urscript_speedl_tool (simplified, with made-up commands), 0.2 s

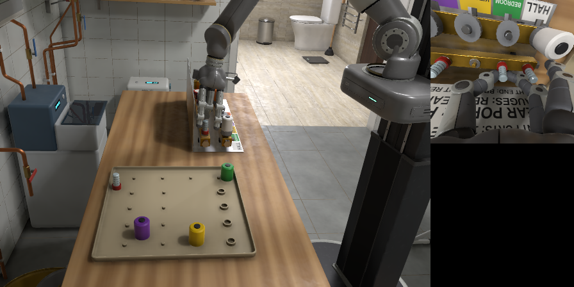R -6 577 1299, -15 98 -9, 19 -7 -98, 10, tips 0 -17 174, 30 95 176, 0 17 176, -30 95 176. Base. Camera 677, 3 47 88, 100 -6 0

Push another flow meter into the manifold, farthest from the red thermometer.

speedl(in_tool([-0.008, 0.001, -0.051, 0.00, 0.00, 0.00]), a=5)
rq_move(255)
set_thumb([0.000, 0.000, 0.000])
set_index([0.000, 0.000, 0.000])
set_middle([0.000, 0.000, 0.000])
set_ring([0.000, 0.000, 0.000])
set_base([0.000, 0.000, 0.00])
